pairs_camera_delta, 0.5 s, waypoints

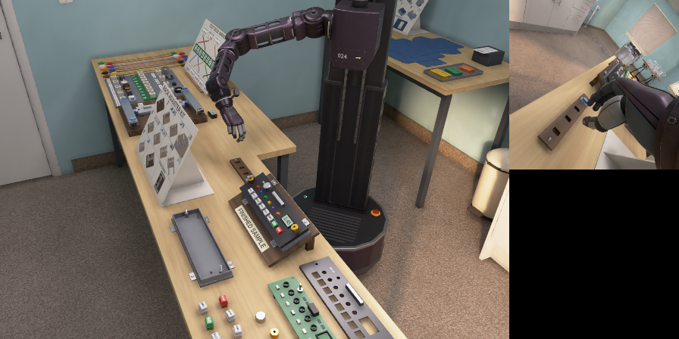R -63 -118 1651, 5 86 51, 58 39 -72, 19, tips 12 24 105, 20 55 106, 5 55 105, -8 34 55, -18 33 50. Base. Camera 1707, 0 -83 -55

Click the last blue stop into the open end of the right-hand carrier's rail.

position x=+49 y=+81 z=-66 rotation rx=+3.2 ry=+7.2 rz=+7.1 grip=-1 thumb thumb_x=+0 thumb_y=+0 thumb_z=+0 index index_x=+0 index_y=+0 index_z=+0 middle middle_x=+0 middle_y=+0 middle_z=+0 ring ring_x=+0 ring_y=+0 ring_z=+0 little little_x=+0 little_y=+0 little_z=+0 | base forward=+0 left=+0 turn_left=+0.0
